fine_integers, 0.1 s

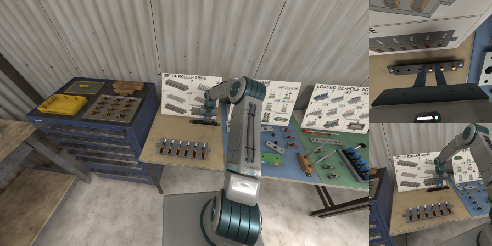R 666 -66 31, 0 0 -100, -21 -98 0, 22. Base. Head -4 48. Camera 2 144 757, 67 -5 -74, -7 -100 0
66609,-6553,3057,-31242,3268,68,2200,0,0,0,-722,8380

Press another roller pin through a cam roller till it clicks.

66620,-6547,3039,-31232,3272,38,204,-1,1,-2,-720,8380
